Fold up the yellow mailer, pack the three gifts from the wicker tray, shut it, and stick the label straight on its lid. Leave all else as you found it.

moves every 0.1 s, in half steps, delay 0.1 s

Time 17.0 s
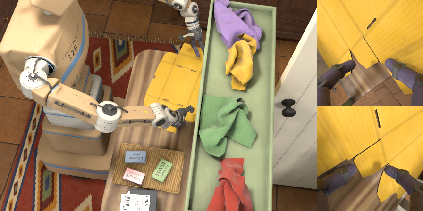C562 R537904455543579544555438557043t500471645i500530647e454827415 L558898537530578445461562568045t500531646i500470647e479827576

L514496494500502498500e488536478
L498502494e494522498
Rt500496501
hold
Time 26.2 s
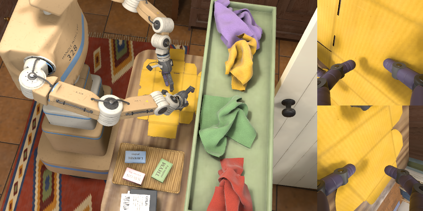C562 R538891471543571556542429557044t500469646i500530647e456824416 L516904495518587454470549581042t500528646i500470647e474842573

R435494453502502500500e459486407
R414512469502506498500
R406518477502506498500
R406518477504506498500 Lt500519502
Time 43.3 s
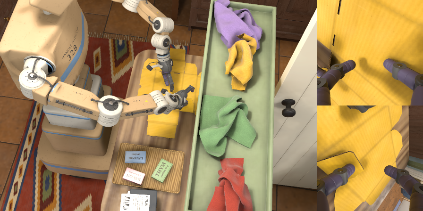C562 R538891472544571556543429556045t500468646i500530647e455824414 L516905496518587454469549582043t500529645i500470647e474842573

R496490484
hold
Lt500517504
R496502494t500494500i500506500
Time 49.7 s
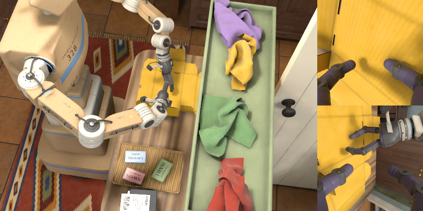C562 R512866470521558579516419556049t500467646i500532647e445813395 L516904496518587454469549582043t500529645i500470647e474842573

R505504546476520510500t500518496i500473492 L498512504
R505516550474522510500t500504500i500494499 L502480518
R505518552474522510500t500494502i500509503 L511450538494498498500
R505520554474522510500 L529450560488494494500t500504501
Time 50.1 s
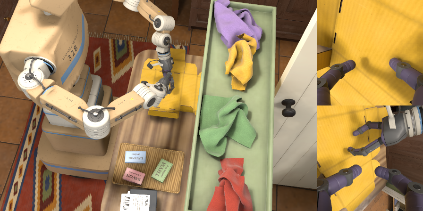C562 R514868478526571565530430565023t500477644i500517643e449809400 L517901498518587454469549581056t500542648i500470647e475842574

R503522552474522510500i500510502 L547472575484492492500t500490499
R505532550474522510500 L559494579482490490500t500487498e489504578
R505548544476520508500 L561504577480488490500t500490498
R502572530484514506500 L561508579480488490500t500495499
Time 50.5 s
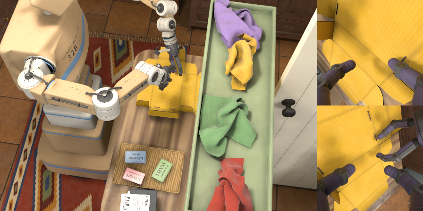C562 R516876490529585544547448571045t500469646i500530647e458805421 L530896515527578444467562571047t500533646i500470647e473842593

R498592512 L559510577482488490500
R498602502 L561510577482488490500
R498596498e502552516 L555508569482490490500
R496580500 L531506544
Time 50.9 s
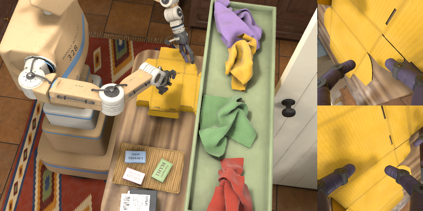C562 R516896492528587541550450571045t500469646i500530647e459817427 L544897532537568437466573559045t500531646i500470647e470844602

R496562498
R496546496 L498500498
R496530498 L498500498500498500500
R496522498
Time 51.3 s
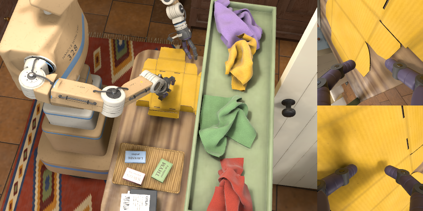C562 R516905491529587541550450571039t500475644i500530647e459822428 L545897534538567436466574558045t500531646i500470647e469844603

Rt500493503
Rt500491503
Rt500488504
Rt500487504
Rt500485504
Rt500484504
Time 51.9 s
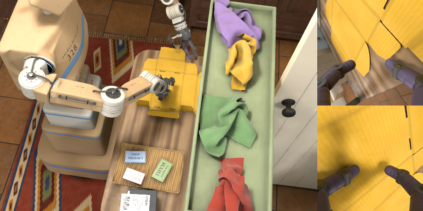C562 R516905491528587540550451571038t500475644i500530647e459823428 L545897533538567436466574558045t500531646i500470647e470844602

Rt500483504 L500502502
Rt500482505
Rt500481504 L498502500
Rt500481504
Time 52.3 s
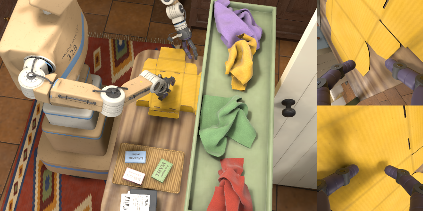C562 R516905491529587540550451571040t500474645i500530647e459822428 L545897534538567436466574558045t500531646i500470647e470844602

Rt500480504
Rt500479504 L502516498
L506540496
Rt500478503 L504542492500502500500
L500522488
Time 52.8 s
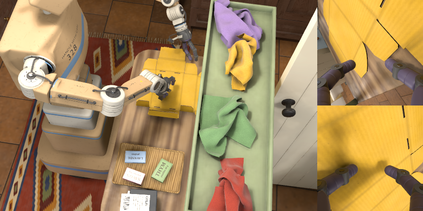C562 R516905492529587540550450571041t500472646i500530647e459822428 L546903533538567436466574558045t500531646i500470647e470845599

Rt500478503 L498508484500500500500
L496504478
Rt500478502 L494498480t500503501
Rt500478502 L494492482500502502500t500503501
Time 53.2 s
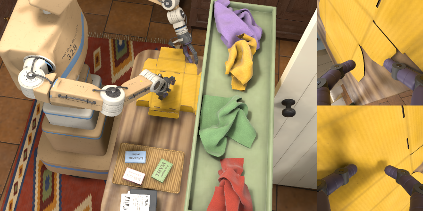C562 R516904492529587540550451571042t500472646i500530647e459822429 L546904531538567437466574558044t500530645i500470647e471845597

Rt500478502 L494490484500504502500t500501501
L492488484
L492486486498504502500t500497500
L492484484t500495500
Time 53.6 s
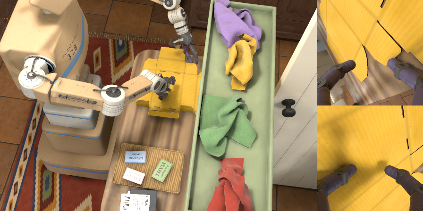C562 R516904492528587540550451571043t500471645i500530647e459822429 L546902531537568437467573560049t500536647i500470647e471844597

L490482480500504504500t500494500
L490480476500504504500t500493500
L490478472500506504500t500493499
L489474464500508504500t500493499
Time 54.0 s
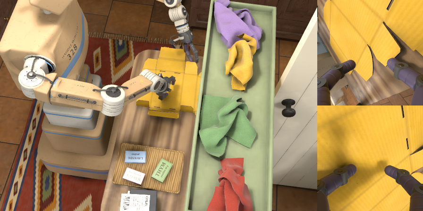C562 R516904492529587540550451571043t500471645i500530647e459822428 L546897530535570437468572562048t500534647i500470647e473841596

Rt500479503 L489476458500508504500t500494499
L489480454498506502500
Rt500480503 L489486450498506500500
L491494452498508500500t500503502
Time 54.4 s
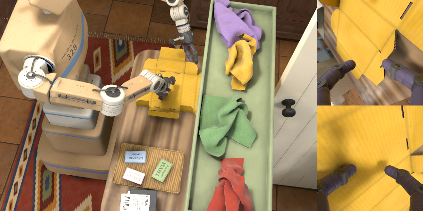C562 R516904492529587540550450571043t500471645i500530647e459822428 L544891522530571436471570565038t500524644i500470647e476837591

L491500452t500505502
L491504456498504500500t500505501
L491512456
L491518452t500503500
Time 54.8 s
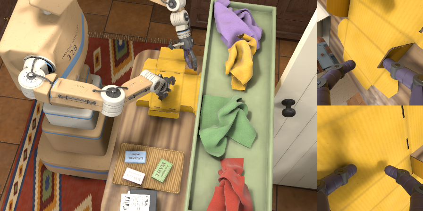C562 R516904492529587540550450571042t500471645i500530647e459822428 L543891512527570434473571565044t500530646i500470647e477836583

L491526456t500502500
L493532466
R496522498 L496536476
L496538482
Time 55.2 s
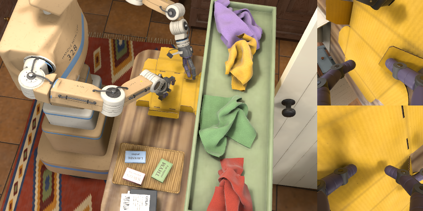C562 R516904492529587540550450571042t500471645i500530647e459822429 L542897503527570434473571565046t500532646i500470647e476838575

L496528488
Rt500479502
L498488508t500501500
L500462522
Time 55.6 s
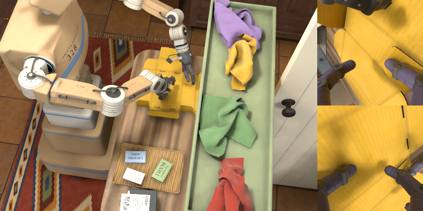C562 R516904492529587541550450571043t500471645i500530647e459822429 L541901501527570434473571565045t500531646i500470647e476838574

L505446546
L507446570
L483468572
Rt500480503 L447496559498496500500t500499500
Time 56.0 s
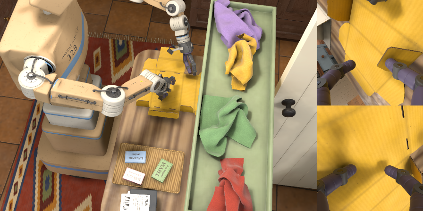C562 R516905492529587541550450571043t500471645i500530647e459822429 L543890513528570435473571565046t500532646i500470647e476837589

L421514549498492500500e454550603
L413518547496494500500
L413518545496494500500
L417520545496494500500
